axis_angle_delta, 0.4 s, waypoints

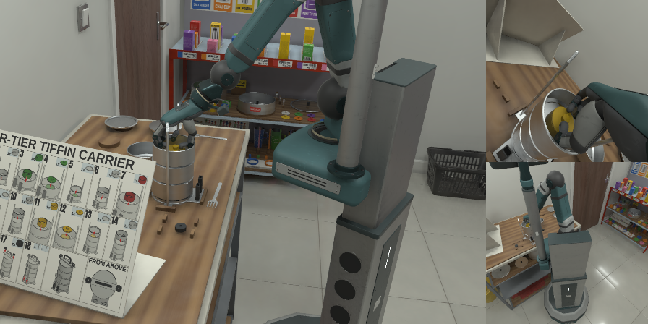R 359 317 1044, 5 5 -100, 71 70 7, 12, tips 17 28 106, 18 67 108, 6 43 74. Base. Camera -460 1215 1620, 50 -74 -45, -81 -58 6

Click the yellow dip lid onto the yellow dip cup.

position: -0.1 -0.1 -0.1; rotation: -0.21 -0.79 -0.57 0.1; gripper: 0.6; thumb: 0.0 0.3 0.1; index: 0.0 -0.5 0.0; middle: 0.0 0.0 0.0
base: 0.0 0.0 0.0
